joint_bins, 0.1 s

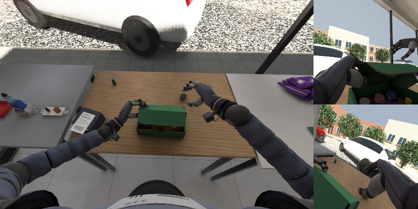R joints 6 45 -24 126 26 -34 37, 504 -137 234, 40 45 -80, 82 21 53, 49, tips 15 15 125, 21 78 125, 4 79 125, -12 80 122, -28 81 109. L joints 21 41 -64 89 42 33 36, 501 58 143, 34 -87 -35, -69 2 -72, 2, tips 16 -41 122, 21 -57 125, 5 -58 124, -12 -59 121, -28 -57 109. Torso joints 804. Base. Head 0 54. Camera 122 0 705, 58 0 -81, 0 -100 0

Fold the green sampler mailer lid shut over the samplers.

138 114 118 137 111 92 134 129 128 128 128 128 128 128 128 128 128 128 128 128 128 128 128 128 128 128 127 128 129 128 0 128 128 128 128 128 128 128 128 128 128 128 128 128 128 128 129 128 128 128 128 128
